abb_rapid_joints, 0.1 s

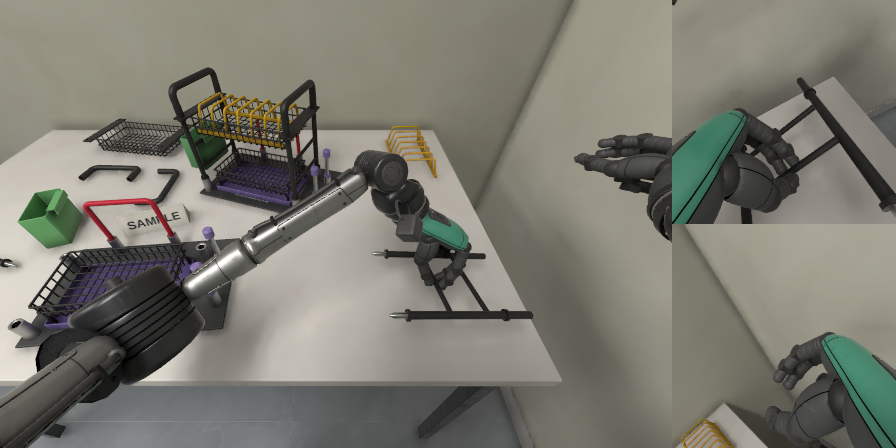R joints -2 43 21 134 6 -56 110, 539 -389 264, 89 28 -36, 36 -91 19, 25, tips 15 27 124, 23 67 125, 6 67 125, -10 40 66, -22 39 59. L joints 65 3 -59 80 74 -76 -23, 440 -169 84, -19 -3 -98, -4 100 -2, 3, tips 16 -37 123, 24 -55 126, 6 -55 125, -10 -40 59, -21 -38 54. Torso joints 198. Base. Head 0 34. Camera 167 0 487, 71 0 -71, 0 -100 0
T_ROB_R: MoveAbsJ [-2.4,43.3,20.8,134.4,6.0,-56.1,109.6], vmax, fine, tool0;
T_ROB_R: g_MoveTo 25.4;
T_ROB_R: Set_thumb [14.9,26.7,124.0];
T_ROB_R: Set_index [23.4,67.0,125.0];
T_ROB_R: Set_middle [6.5,67.1,125.2];
T_ROB_R: Set_ring [-9.7,39.9,65.8];
T_ROB_R: Set_little [-21.6,38.9,59.4];
T_ROB_L: MoveAbsJ [65.4,2.7,-59.1,79.6,73.8,-76.0,-23.1], vmax, fine, tool0;
T_ROB_L: g_MoveTo 3.1;
T_ROB_L: Set_thumb [15.7,-36.8,123.5];
T_ROB_L: Set_index [24.3,-55.2,125.6];
T_ROB_L: Set_middle [6.4,-54.5,124.8];
T_ROB_L: Set_ring [-9.6,-39.7,59.4];
T_ROB_L: Set_little [-20.9,-37.6,54.3];
Set_torso [197.8];
Set_base [0.0,0.0,0.0];
Set_head [0.0,34.4];

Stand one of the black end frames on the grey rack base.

T_ROB_R: MoveAbsJ [-2.4,43.3,20.8,134.5,5.9,-56.1,109.6], vmax, fine, tool0;
T_ROB_R: Set_thumb [15.0,26.9,124.0];
T_ROB_R: Set_index [23.3,66.3,125.0];
T_ROB_R: Set_middle [6.5,66.9,125.2];
T_ROB_R: Set_ring [-9.7,40.0,65.7];
T_ROB_R: Set_little [-21.3,38.7,59.1];
T_ROB_L: MoveAbsJ [64.9,5.2,-55.6,81.1,76.3,-78.3,-15.6], vmax, fine, tool0;
T_ROB_L: g_MoveTo 0.0;
T_ROB_L: Set_thumb [17.0,-48.9,119.2];
T_ROB_L: Set_index [23.1,-50.0,123.7];
T_ROB_L: Set_middle [5.4,-48.7,122.5];
T_ROB_L: Set_ring [-9.8,-39.9,59.7];
T_ROB_L: Set_little [-19.8,-38.3,54.5];
Set_base [-0.1,0.1,0.0];
Set_head [-0.1,34.4];
